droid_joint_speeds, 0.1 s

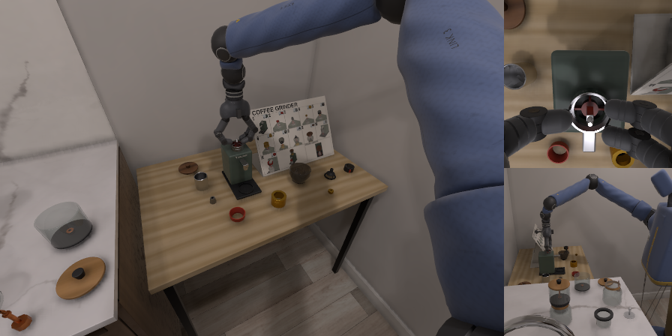R joints 122 25 -128 88 -68 29 -125, 868 -192 195, 0 1 -100, 7 -100 -1, 31, tips 0 -28 159, 15 26 160, -15 26 160. Torso joints 564. Base. Head -17 37. Camera 140 -30 634, 76 -23 -61, -30 -96 0

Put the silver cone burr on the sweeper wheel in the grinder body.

[0.08, -0.02, 0.01, -0.04, -0.08, 0.09, -0.05, 0.80, 0.000, 0.000, 0.000, 0.000, 0.000, 0.000, 0.000, 0.000, 0.000, -0.001, 0.000, 0.000, 0.00, 0.00, 0.00]
